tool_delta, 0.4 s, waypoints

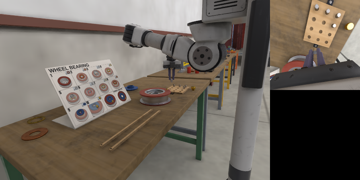R 235 215 1069, -1 100 2, 100 1 -7, 13. Base. Camera 324, -2 25 97, 100 7 0

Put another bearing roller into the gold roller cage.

R377416500500499500497 B500500500
